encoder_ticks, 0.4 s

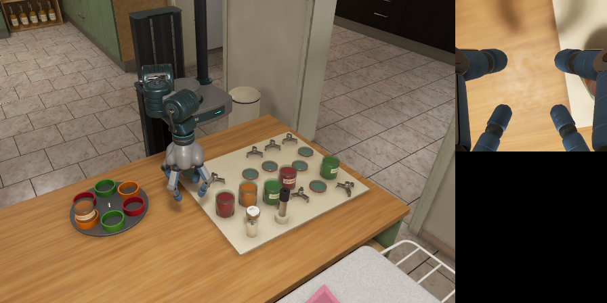R joints 62 -38 58 29 -47 90 -5, 629 -304 123, 3 -2 -100, 88 47 2, 72, tips 0 -46 157, 45 0 157, 0 45 157, -45 0 157. Torso joints 580. Base. Camera 1382 -676 847, -67 46 -58, 56 83 0
2751,1615,2713,2382,1511,3074,1993,72,0,-46,157,45,0,157,0,45,157,-45,0,157,580,0,0,2048

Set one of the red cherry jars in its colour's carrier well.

2582,1704,2696,2428,1603,3067,1948,72,0,-46,157,46,0,157,0,46,157,-46,0,157,580,0,0,2048
